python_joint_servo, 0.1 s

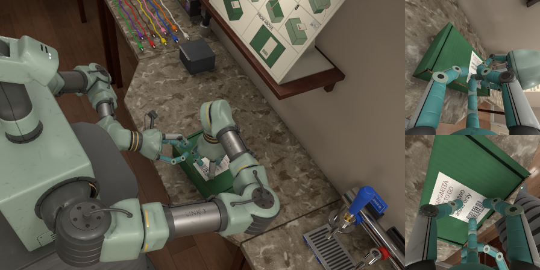R joints 76 20 -85 101 -141 113 42, 468 -44 84, 1 0 -100, -100 -2 -1, 43, tips 0 -29 146, 26 15 147, -26 15 147. L joints 48 32 -97 141 13 -109 -66, 425 34 115, 86 -34 -37, 34 -14 93, 19, tips 0 17 147, 15 -9 147, -15 -9 147. Torso joints 394. Base. Camera 18 -571 1075, 39 50 -77, 84 -54 7
right.servo_j([1.326, 0.350, -1.478, 1.759, -2.454, 1.971, 0.729])
right.gripper.move(0.043)
right.move_thumb(0.000, -0.029, 0.146)
right.move_index(0.026, 0.015, 0.147)
right.move_middle(-0.026, 0.015, 0.147)
left.servo_j([0.844, 0.562, -1.685, 2.467, 0.219, -1.900, -1.151])
left.gripper.move(0.019)
left.move_thumb(0.000, 0.017, 0.147)
left.move_index(0.015, -0.009, 0.147)
left.move_middle(-0.015, -0.009, 0.147)
torso.move(0.394)
base.move(0.000, 0.000, 0.000)

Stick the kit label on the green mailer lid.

right.servo_j([1.315, 0.358, -1.493, 1.805, -2.503, 1.956, 0.767])
right.gripper.move(0.044)
right.move_thumb(0.000, -0.030, 0.147)
right.move_index(0.026, 0.014, 0.147)
right.move_middle(-0.026, 0.015, 0.146)
left.servo_j([0.845, 0.562, -1.684, 2.467, 0.220, -1.900, -1.151])
